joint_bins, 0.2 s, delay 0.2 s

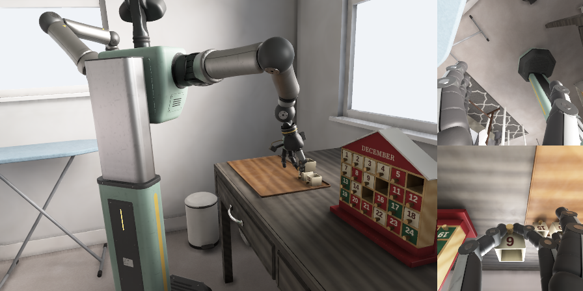R joints 77 121 -105 130 -57 -24 51, 223 -568 913, 16 -21 -96, 75 67 -3, 7, tips 0 -14 144, 23 78 145, 0 11 146, -23 78 145. L joints 8 132 0 125 -70 39 -141, 359 430 1196, 0 0 -100, 0 -100 0, 126, tips 0 76 145, 23 -74 147, 0 -74 147, -23 -74 147. Torso joints 794. Base. Camera -940 -756 1303, 88 41 -24, 40 -91 -5

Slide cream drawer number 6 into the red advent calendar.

118 157 132 124 141 147 95 0 128 128 128 128 128 128 128 128 128 128 128 128 129 130 129 126 126 132 126 255 128 128 128 128 128 128 128 128 128 128 128 128 122 128 128 128
